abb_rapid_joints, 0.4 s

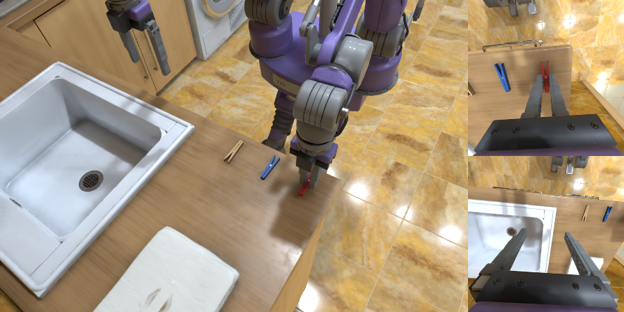R joints -1 8 70 0 82 1, 449 -167 230, 0 0 -100, 0 100 0, 80. L joints 5 8 107 1 82 -5, 428 213 30, 0 0 -100, 0 100 0, 13. Torso joints 277. Camera 801 348 674, -43 -40 -81, -56 82 -10
T_ROB_R: MoveAbsJ [-1.3,7.8,70.1,-0.2,81.7,1.3], vmax, fine, tool0;
T_ROB_R: g_MoveTo 80.0;
T_ROB_L: MoveAbsJ [4.7,8.5,107.0,0.9,81.6,-4.8], vmax, fine, tool0;
T_ROB_L: g_MoveTo 13.0;
Set_torso [276.8];

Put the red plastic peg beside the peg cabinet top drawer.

T_ROB_L: MoveAbsJ [4.7,9.5,109.5,0.9,81.6,-4.8], vmax, fine, tool0;
T_ROB_L: g_MoveTo 44.0;
